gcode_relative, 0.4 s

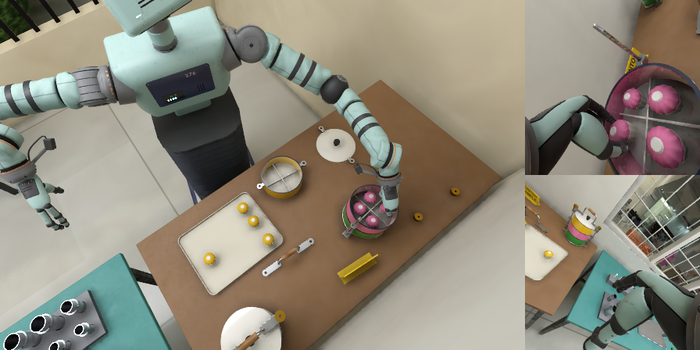R 367 -389 334, 0 0 -100, 100 0 0, 81, tips 13 -10 103, 18 89 104, 3 90 105. L 637 463 116, 7 25 -97, -96 27 0, 18, tips 12 -17 104, 13 -60 105, 6 -37 56. Base. Camera 794 34 1020, -41 11 -90, 36 93 -6

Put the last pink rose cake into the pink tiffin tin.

T2 G91 G1 X-0.4 Y-1.5 Z0.2 A0.0 B0.0 C0.0 S3.2
